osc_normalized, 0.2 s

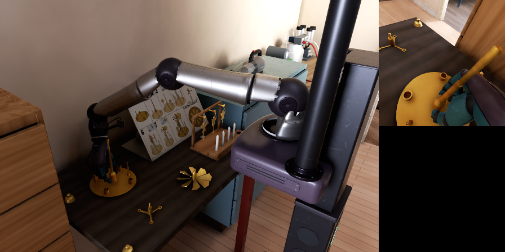R 567 267 31, -23 -26 -94, -34 92 -17, 17, tips 15 25 124, 15 69 126, 6 44 74, -10 40 66, -22 39 59. Base. Camera -196 796 740, 53 -69 -49, -79 -62 2

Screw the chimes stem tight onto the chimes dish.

[0.000, 0.000, 0.000, 0.000, 0.000, 0.000, 0.82, 0.000, 0.010, 0.000, 0.000, -0.009, 0.001, 0.000, 0.000, 0.000, 0.000, 0.000, 0.000, 0.000, 0.000, 0.000, 0.000, 0.000, 0.000]
